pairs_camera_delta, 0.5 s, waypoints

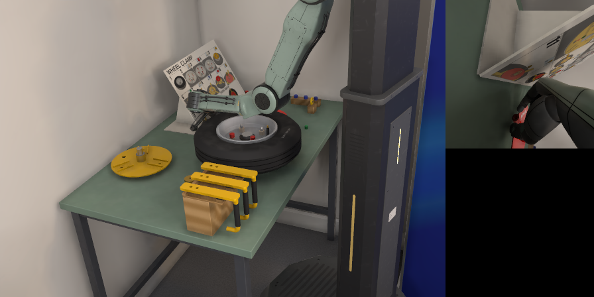R 47 -107 2069, 78 46 42, -21 -45 87, 16, tips 19 32 149, 20 81 150, 8 52 89, -13 48 80. Base. Camera 1647, -8 -88 -47

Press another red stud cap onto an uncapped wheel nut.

position x=+0 y=-17 z=-9 rotation rx=-1.8 ry=-4.0 rz=+7.6 grip=-1 thumb thumb_x=+0 thumb_y=+0 thumb_z=+0 index index_x=+0 index_y=+0 index_z=+1 middle middle_x=+0 middle_y=+0 middle_z=+0 ring ring_x=+0 ring_y=+0 ring_z=+0 | base forward=+0 left=+0 turn_left=+0.0
